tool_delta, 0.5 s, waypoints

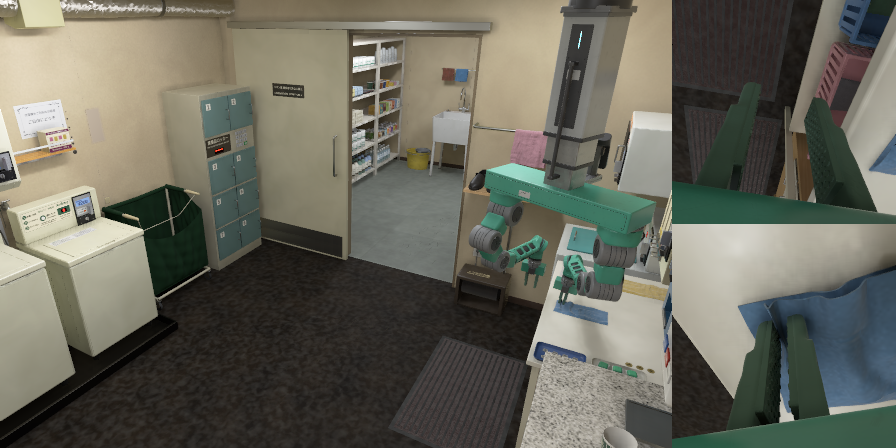R 1148 1361 2050, -5 100 4, 83 6 -56, 8. L 1016 1311 2144, 0 100 0, 83 0 -56, 36. Base. Camera 1359, 0 40 91, 100 0 0

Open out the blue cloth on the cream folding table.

R492505480495500520496 L500501500 B500500500
